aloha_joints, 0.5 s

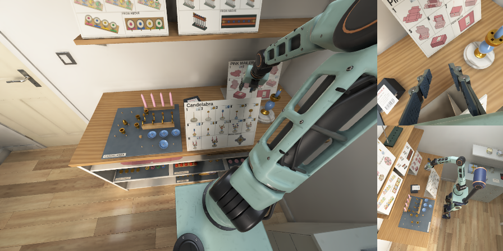R joints 58 24 36 108 -33 23 24, 564 -279 262, 48 -23 -84, -41 -91 1, 47. Torso joints 436. Base. Head -7 53. Camera -6 126 714, 60 -7 -80, -11 -99 0
[1.006, 0.413, 0.629, 1.884, -0.583, 0.396, 0.412, 0.34, 0.436, 0.000, 0.000, 0.000, -0.115, 0.922]

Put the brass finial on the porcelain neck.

[0.911, 0.385, 0.758, 1.927, -0.574, 0.450, 0.399, 0.34, 0.435, 0.000, 0.000, 0.000, -0.115, 0.922]
